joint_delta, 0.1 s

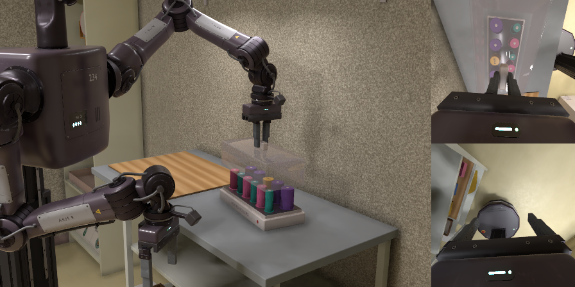R joints -8 -7 -15 118 -22 -113 34, 377 -92 39, 0 0 -100, 0 -100 0, 110. L joints -26 131 10 101 -61 32 79, 458 426 220, 0 0 -100, -69 -72 0, 18. Torso joints 730. Base. Camera 868 -1017 605, -35 90 -25, 93 36 0

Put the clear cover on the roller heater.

L497497499502503495502491 B500500500
